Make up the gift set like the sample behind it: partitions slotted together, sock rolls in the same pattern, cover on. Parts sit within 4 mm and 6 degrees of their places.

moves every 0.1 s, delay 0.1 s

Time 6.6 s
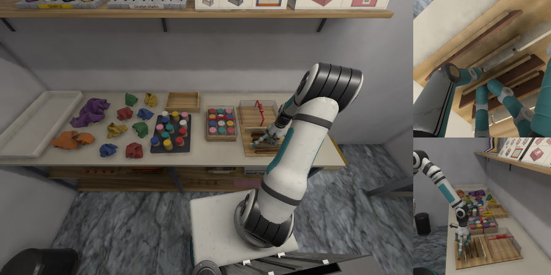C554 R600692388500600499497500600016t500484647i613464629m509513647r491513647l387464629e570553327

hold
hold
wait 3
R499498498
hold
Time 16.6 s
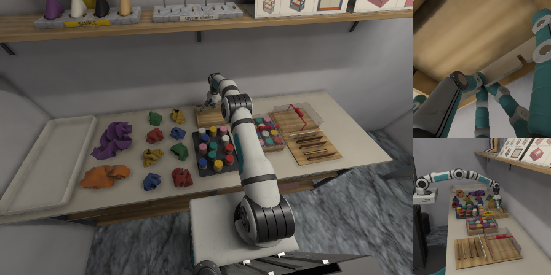C554 R513690464499598519484481597003t500493646i593470644m507509647r494509647l407470643e529596356

R500501498500500501500
R501502499500500502500
R502502499500500502500
R502502500m495495496r504496497
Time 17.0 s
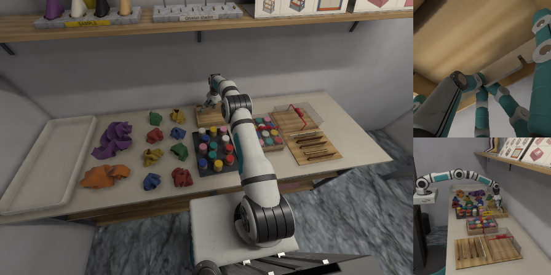C554 R512691464498598519485481597003t500493646i593470644m506509647r493509647l407470643e529596356

hold
hold
hold
R501499500500500501500
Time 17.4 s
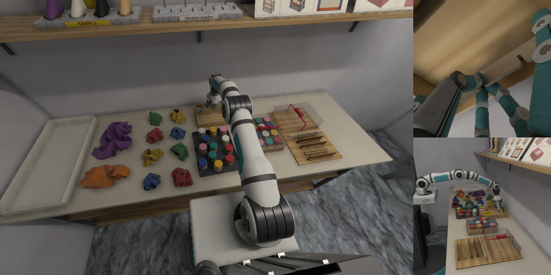C554 R513692464497598519485481597003t500493646i593470644m506509647r493509647l407470643e529597357

R501499501500500502500
R502500502
R501500502m494496497r503496498
R501504501
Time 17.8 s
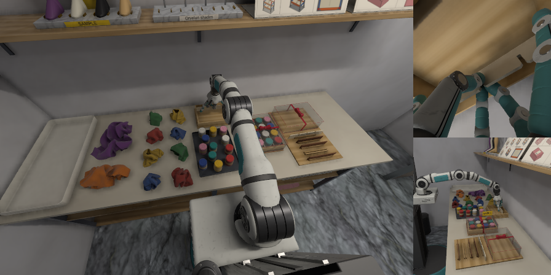C554 R513692465495598519485481597003t500493646i593470644m506509647r493509647l407470643e530598357

R501508499
R501513498
R501515499t500505497m497494497r504495497
R501515499
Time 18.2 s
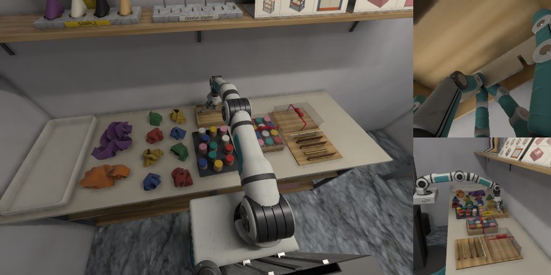C554 R513696466496598519485481597004t500494646i593470644m506510647r493510648l407470643e530602358

R501511499
R501506499m495495496
R501503499
hold
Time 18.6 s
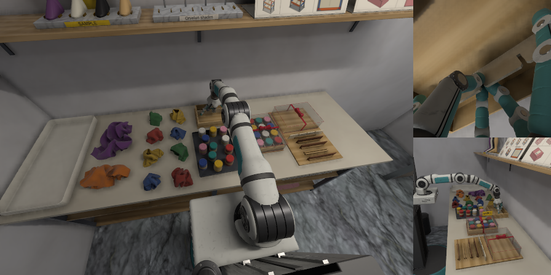C554 R513701466496598519485481597003t500493646i593470644m506509648r493509648l407470643e530606358

hold
Rt500504498m496496497r502497498
Rt500501499m499499499r501499499
Rt500499500m500501500r500501500
R501498498
Rt500499500m500501500r499501500
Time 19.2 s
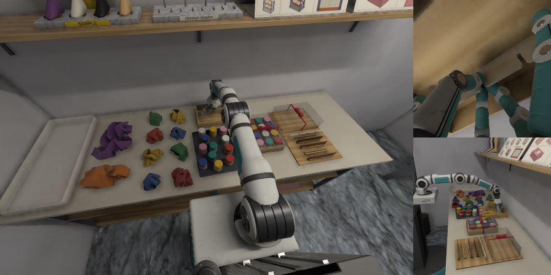C554 R513702466496598519485481597005t500492646i593470644m507510648r493510648l407470643e530606358

Rt500499500m501501500
R501499499t500497500m502502500r498502500
Rt500493500i506498496m503504499r497504499l494498496
Ri513496492m502502499r498502499l487496492
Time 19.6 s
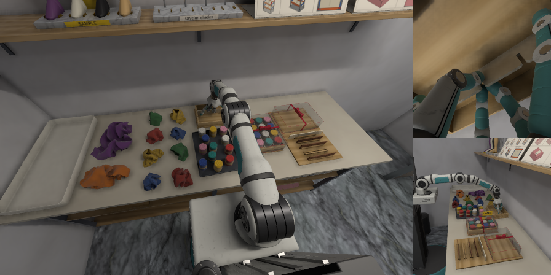C554 R513701466495598519485480597009t500490646i593470644m508511648r492511648l407470643e530606358

Ri513496491r499501499l487496491
Ri511496491l489496491
Ri504498496l496498496
R501496499
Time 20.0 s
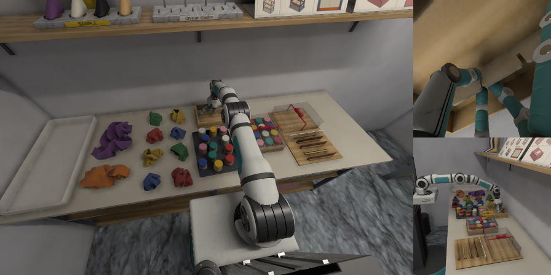C554 R513701466496598519485480597016t500484646i605466636m510513647r490513647l395466636e530606358

R501485499
R501472498
R501459498
R502451498
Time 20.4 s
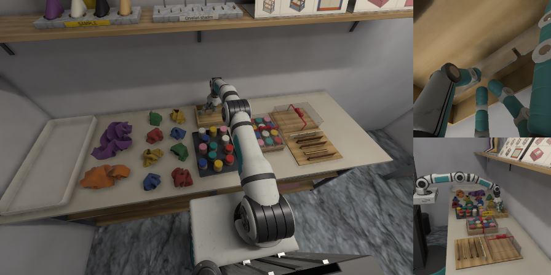C554 R513696466495598519485480597016t500484647i605466636m510513647r490513646l395466636e530601357

R510451495
R521458491499500500500
R536474487
R547490483
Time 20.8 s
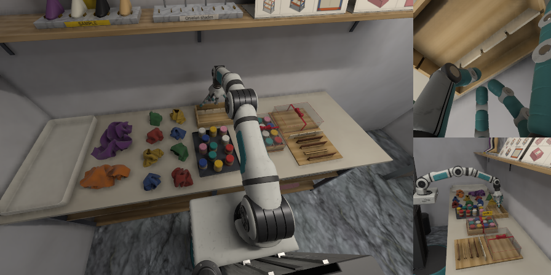C554 R517677464496598519485480597016t500484646i605466636m510513647r490513646l395466636e532587354

R553498480
R553498480500499500500
R553498480
R553498480
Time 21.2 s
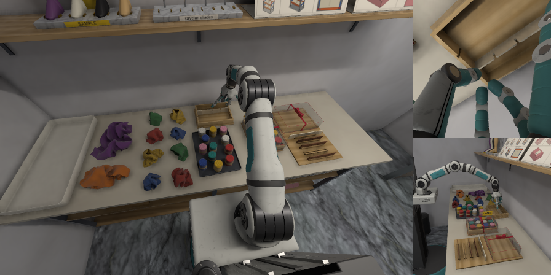C554 R537674457495598519485481597016t500484646i605466636m510513647r490513646l395466636e542575350

R553498481
R552498480499500499500
R552498480
R552497481
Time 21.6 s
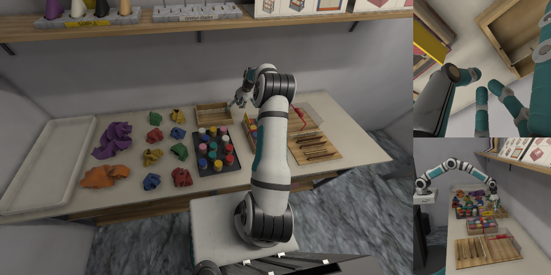C554 R560674449495598518484481597016t500484646i605466636m510513647r490513646l395466636e551568346

R552498481
R552498480
R552498480
R552497481500499499500
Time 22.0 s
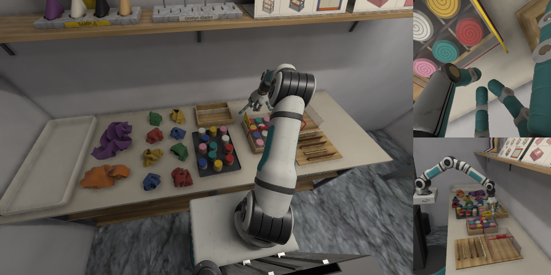C554 R582673441496598518484481597016t500484646i605466636m510513647r490513646l395466636e561565342

R552498480
R552498480
R552498480
R551498481
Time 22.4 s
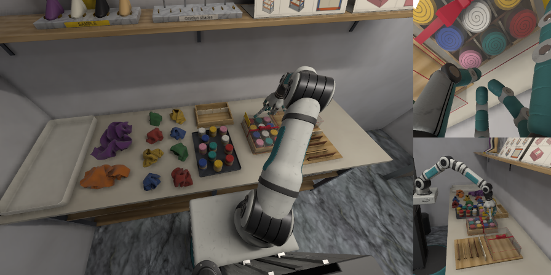C554 R607673432496598518483481597016t500484646i605466636m510513647r490513646l395466636e573565337

R551498481
R551498480
R551498480499500499500
R551498480
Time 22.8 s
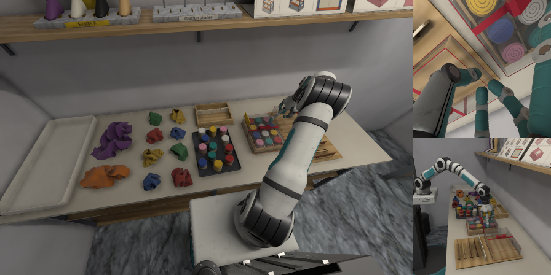C554 R626672425496598518483481597016t500484646i605466636m510513647r490513646l395466636e581568335

R551498481
R551497481
R551499480
R550503480500499499500
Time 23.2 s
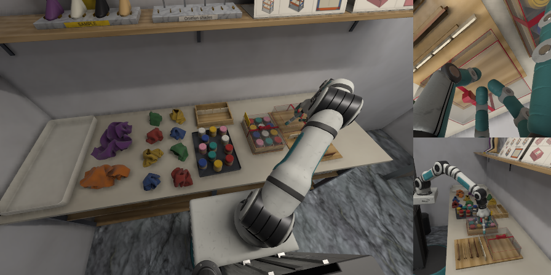C554 R648672418496598517483482597016t500484646i605466636m510513647r490513646l395466636e591574332

R544515483
R535528486
R520538492
R508539496
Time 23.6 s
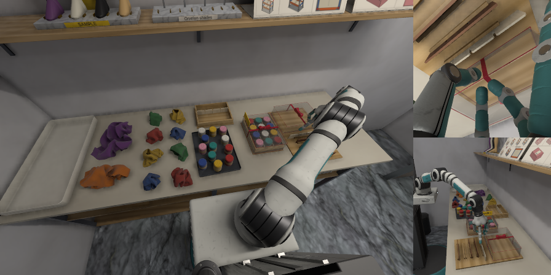C554 R667678411496598517482483597016t500484646i605466636m510513647r490513646l395466636e601587331

R501534499
R499527498
R499515499
R499504499
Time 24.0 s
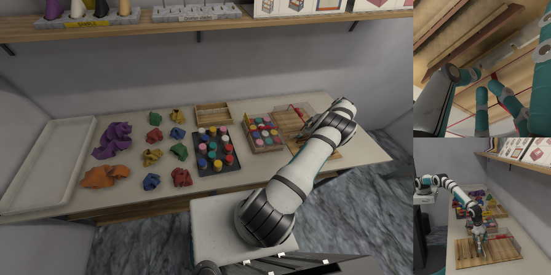C554 R669694410497599517482483597016t500484646i605466636m510513647r490513646l395466636e603596332

hold
hold
hold
hold
R498498499
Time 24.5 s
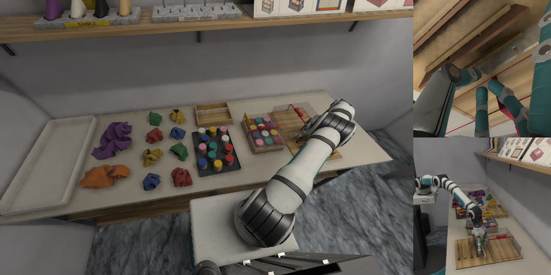C554 R669695410497598517482483597016t500484646i605466636m510513647r490513646l395466636e603597332

hold
hold
hold
R498506499
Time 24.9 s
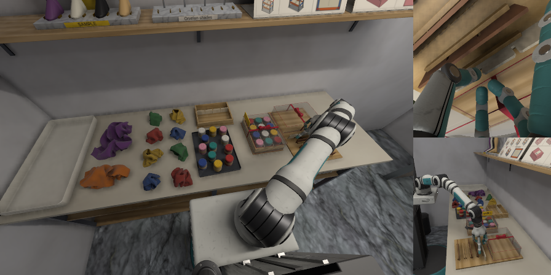C554 R669695410497598517482483597016t500484646i605466636m510513647r490513646l395466636e603596332

R498513499t500502500i508498493m499498500r501499500l492498493
R499516499t500505500m497496500r503496500
R500513500m497496500
R499507499t500505500m496496500r503496500
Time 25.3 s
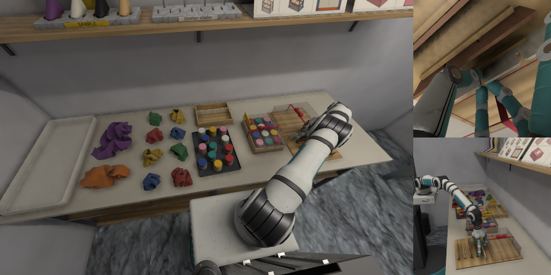C554 R669700410497599517482483597011t500487647i610464632m508511647r491511647l390464632e603600333

Rt500505500m496495500r503496500
Rt500505500m496495500r504496500
Rt500500499m496494501r505494501
R499497499t500506496i501500499m495494495r505495496l499500499
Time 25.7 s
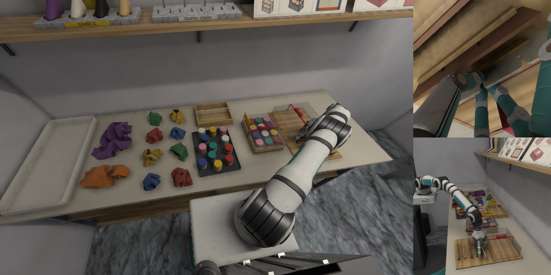C554 R669701410497598517482483597004t500491648i611464631m506508649r493508649l389464631e604601333

R499485499t500512493i498500502m492490491r507491492l502501502
R499470499t500514492i495502505m491490489r508491490l506502505
R500456499t500512493i493502506m492490491l507502506
R499450498t500510494i493502506m493491493r507491493l507502505
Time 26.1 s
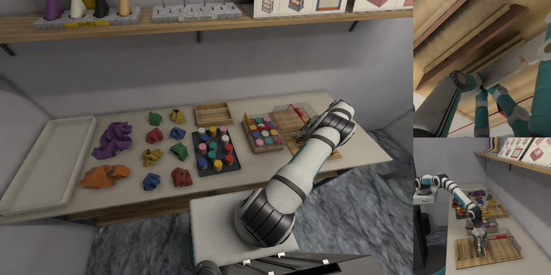C554 R669694410497598517482483597002t500493646i607465634m506507648r494508647l393466634e603597332

R499446499t500509495i495501504r507492494l506502504
R497447500l505501503
R486455503i498501502l506502504
R472465506t500508495l507502504
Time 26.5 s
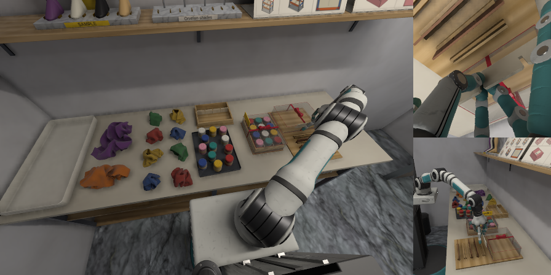C554 R668672411497598517482483597002t500493646i601467639m506508648r494508647l400468640e600585330

R457479510
R449492512i499500500l504501502
R445499513i499500501l504501502
R445499513i497501501
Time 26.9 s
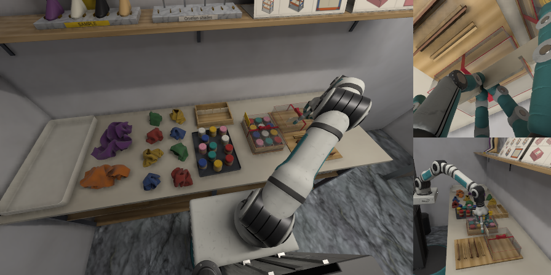C554 R650665415497598517482483597002t500493646i599468640m506508648r494508647l407470643e592571330

R445499513i497501502l503501501
R445499514
R445499514500501501500i496501502l502501501
R446498513i498501501m493491494
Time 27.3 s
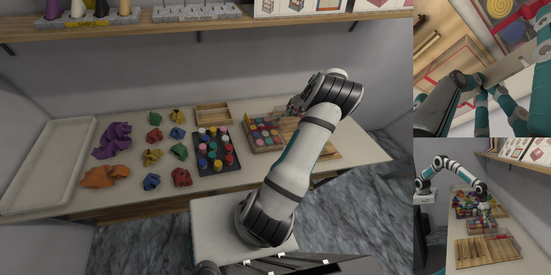C554 R627665422497598517482483597002t500493646i596469642m506508648r494508647l410471645e580563331

R446498513
R445499513i498501501
R445499514
R446499513
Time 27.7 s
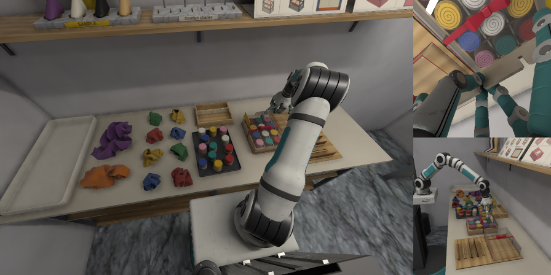C554 R604665427497599517483483597002t500493646i593470643m506508648r494508647l411471645e570558333

R446499513i498501501
R446499513
R446499514
R446499514
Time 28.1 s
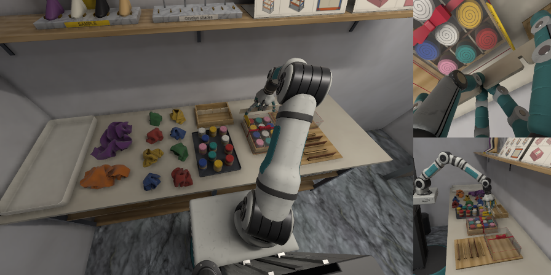C554 R581665434497599517483483597002t500493646i591471644m506508648r494508647l411471645e560557335

R446499513i498500500m493492494
R446499513
R446499513500501500500
R446499514
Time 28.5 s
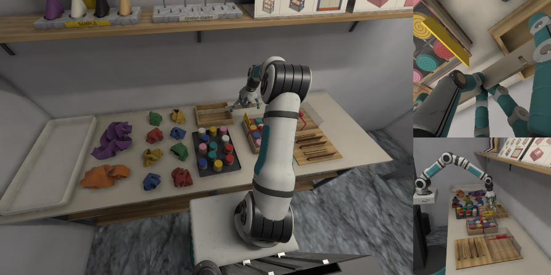C554 R558665440497599517483483597002t500493646i589471645m506508648r494508647l411471645e551558338

R446498514
R447499513
R447500513
R447502513
